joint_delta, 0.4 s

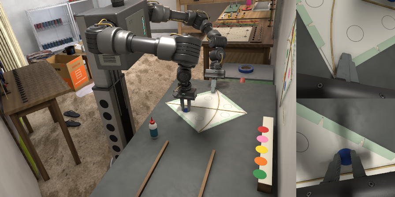R joints 85 5 -121 111 -62 -15 108, 376 -70 13, -1 0 -100, -100 7 1, 22. L joints 69 39 -100 95 -42 6 48, 487 142 16, -3 -57 -82, -100 6 0, 0. Torso joints 755. Base. Camera 651 -1077 713, -38 78 -50, 92 36 -14

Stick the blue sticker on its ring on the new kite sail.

R527507516527486512518500 L499498498499499497498500 B500500500
